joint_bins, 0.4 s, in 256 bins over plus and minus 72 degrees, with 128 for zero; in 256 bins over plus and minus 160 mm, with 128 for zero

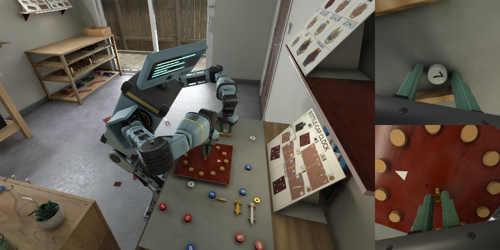R joints 147 49 -104 124 -74 86 -57, 418 -205 928, 0 -1 -100, -78 -63 1, 14. L joints 134 21 -100 98 101 -83 139, 500 61 879, -1 1 -100, 90 -44 -1, 46. Torso joints 327. Base. Camera 513 -904 1606, -21 78 -59, 97 24 -3

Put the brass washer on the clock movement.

123 128 126 130 122 124 130 22 128 128 128 128 128 128 128 108 128 128 128 128
